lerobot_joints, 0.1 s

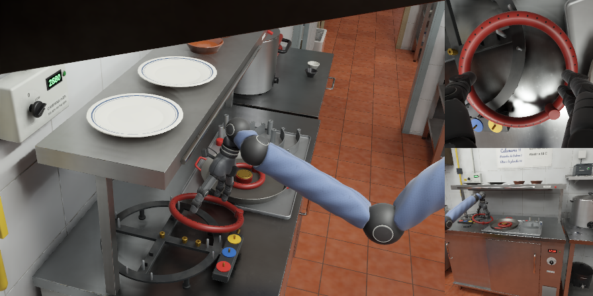R joints 30 6 21 85 33 -103 73, 879 -516 96, 30 11 -95, -55 -79 -27, 150, tips 0 -88 176, 15 85 178, -15 85 178. Torso joints 938. Base. Camera 959 775 1070, -7 -86 -51, -100 5 5
{"j1.pos": 30.0, "j2.pos": 5.9, "j3.pos": 21.4, "j4.pos": 85.0, "j5.pos": 32.7, "j6.pos": -102.6, "j7.pos": 72.9, "grip.pos": 99, "thumb_x.pos": 0.0, "thumb_y.pos": -87.6, "thumb_z.pos": 176.3, "index_x.pos": 15.2, "index_y.pos": 85.4, "index_z.pos": 178.1, "middle_x.pos": -15.2, "middle_y.pos": 85.0, "middle_z.pos": 178.1, "t1.pos": 937.7, "forward.pos": 0.0, "left.pos": 0.0, "turn_left.pos": 0.0}

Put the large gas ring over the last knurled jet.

{"j1.pos": 29.8, "j2.pos": 4.9, "j3.pos": 22.1, "j4.pos": 84.0, "j5.pos": 32.7, "j6.pos": -100.8, "j7.pos": 72.3, "grip.pos": 98, "thumb_x.pos": 0.0, "thumb_y.pos": -86.9, "thumb_z.pos": 176.7, "index_x.pos": 15.2, "index_y.pos": 85.2, "index_z.pos": 178.6, "middle_x.pos": -15.2, "middle_y.pos": 84.6, "middle_z.pos": 178.1, "t1.pos": 937.7, "forward.pos": 0.0, "left.pos": 0.0, "turn_left.pos": 0.0}
